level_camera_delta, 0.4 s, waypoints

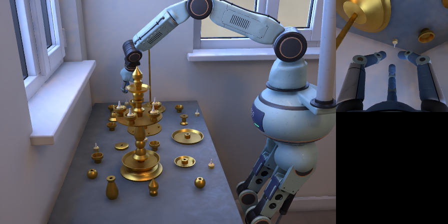R -191 535 1569, -14 84 53, -98 -17 1, 32, tips 0 -24 147, 21 12 146, -21 12 146. Base. Camera 648, 0 39 92, 100 1 0

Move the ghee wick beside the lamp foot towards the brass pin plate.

R475594554505518514501t500500500i500500500m500500500 B500500500
